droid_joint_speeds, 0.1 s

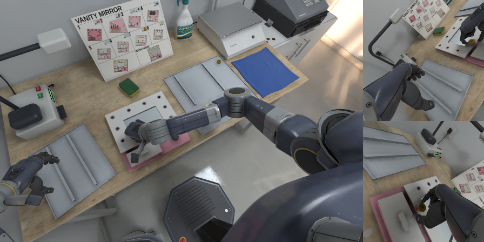R joints 1 56 -84 86 25 -70 55, 443 139 925, 2 0 -100, 85 53 1, 22, tips 14 20 124, 15 72 125, 7 43 69, -10 40 60, -22 40 54. L joints 91 53 -61 101 71 -86 -25, 416 421 1043, 0 0 -100, -94 33 0, 74, tips 15 -2 125, 21 -91 126, 4 -91 125, -13 -92 122, -28 -94 108. Torso joints 657. Base. Camera 153 118 1611, 37 -24 -90, -49 -87 3

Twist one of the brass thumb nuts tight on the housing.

[0.32, 0.27, -0.12, -0.25, 1.58, 0.90, -2.29, 0.76, 0.000, 0.000, 0.000, 0.000, 0.000, 0.000, 0.000, 0.005, 0.018, 0.000, 0.000, 0.000, 0.000, 0.000, 0.000, 0.00, 0.00, 0.00, 0.01, 0.00, 0.00, 0.00, 0.22, 0.000, 0.000, 0.000, 0.000, 0.000, 0.000, 0.000, 0.000, 0.000, 0.000, 0.000, 0.000, 0.000, 0.000, 0.000, 0.001, 0.000, 0.000, 0.00]
